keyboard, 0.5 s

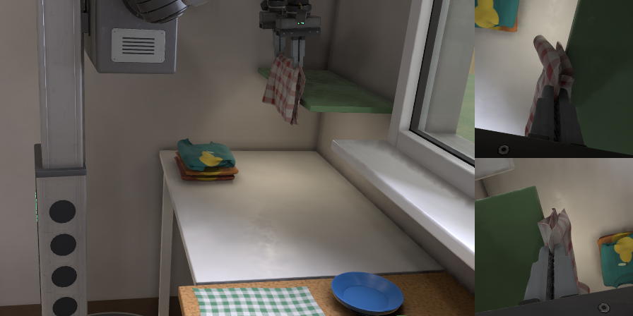R 181 224 1489, 10 99 2, -97 10 -21, 4. L 143 224 1661, 10 99 2, 97 -10 21, 3. Base. Camera 1386, 3 32 95, 100 -8 0

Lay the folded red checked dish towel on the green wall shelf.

R> d20 f15 w4 l1 x4 L> d20 f15 w4 l1 x3
